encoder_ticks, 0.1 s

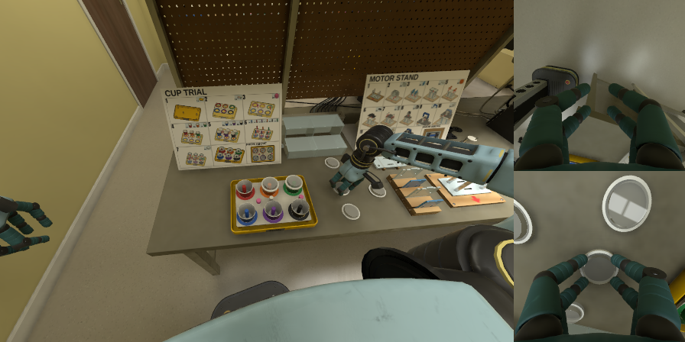R joints 90 93 -112 113 -99 70 102, 360 -430 27, 0 0 -100, -17 98 0, 30, tips 19 -23 131, 19 23 131, -19 24 131, -19 -24 131. L joints 80 86 -76 109 -90 93 32, 409 419 161, 0 0 -100, 98 17 0, 24, tips 19 20 131, 19 -20 131, -19 -20 131, -19 20 131. Torso joints 676. Base. Head -18 52. Camera 124 -24 569, 58 -19 -79, -31 -95 0
3076,3102,777,3337,923,2849,3211,30,19,-23,131,19,23,131,-19,24,131,-19,-24,131,2956,3031,1181,3284,1029,3112,2414,24,19,20,131,19,-20,131,-19,-20,131,-19,20,131,676,0,0,2048,1842,2640

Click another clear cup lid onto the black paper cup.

3093,3114,808,3403,925,2903,3260,16,19,-16,129,19,9,127,-19,11,127,-19,-10,127,2956,3031,1181,3284,1029,3111,2414,24,19,20,131,19,-20,131,-19,-20,131,-19,20,131,676,0,0,2048,1842,2640
